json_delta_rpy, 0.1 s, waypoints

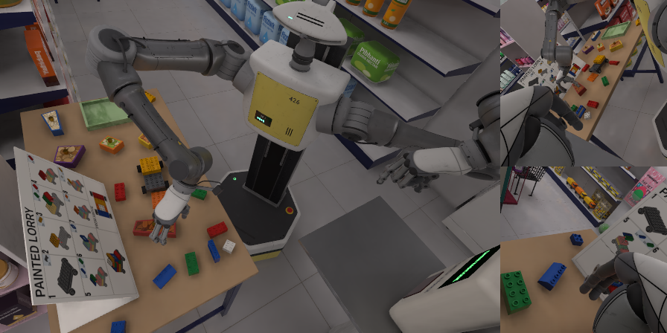R 582 -78 94, 0 -1 -100, 100 -9 0, 81, tips 11 2 134, 25 99 136, 7 100 135, -10 44 71. L 270 398 378, 0 1 -100, -42 91 1, 55, tips 11 -2 134, 16 -100 136, 7 -47 80, -11 -44 71. Base. Camera 839 191 867, -60 -20 -77, -49 85 16

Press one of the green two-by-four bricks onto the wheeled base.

{"right": {"position": {"x": 18.0, "y": 43.2, "z": -7.6}, "rotation": {"roll": 0.4, "pitch": -0.3, "yaw": 25.1}, "thumb": {"thumb_x": 0.3, "thumb_y": -0.4, "thumb_z": 0.0}, "index": {"index_x": 0.0, "index_y": 0.1, "index_z": 0.0}, "middle": {"middle_x": -0.3, "middle_y": -0.6, "middle_z": 0.4}, "ring": {"ring_x": 0.0, "ring_y": 0.4, "ring_z": -1.2}}, "left": {"position": {"x": 0.1, "y": 0.2, "z": -0.2}, "grip": 0.52, "thumb": {"thumb_x": -0.4, "thumb_y": -0.7, "thumb_z": 0.0}, "index": {"index_x": -0.3, "index_y": 1.0, "index_z": 0.2}, "middle": {"middle_x": 0.0, "middle_y": 0.0, "middle_z": 0.1}, "ring": {"ring_x": 0.0, "ring_y": -0.3, "ring_z": -0.8}}}
